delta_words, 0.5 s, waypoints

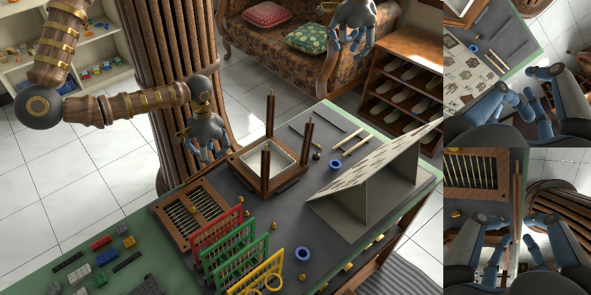R -109 871 784, 0 100 0, 10 0 99, 46, tips 0 -33 179, 32 0 179, 0 32 179, -32 0 179. L 378 631 1003, 0 100 0, -66 0 76, 55, tips 0 37 179, -26 0 114, 0 -37 179, -35 0 179. Base. Camera 973, -5 73 68, 100 7 0

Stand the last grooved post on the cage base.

R down 65 away 1 tipaway 0 open 1t500500499i500500500m500501500r500500500 L right 0 tipaway 0 close 1t500500500i500500500m500500500r500500500 B500500500
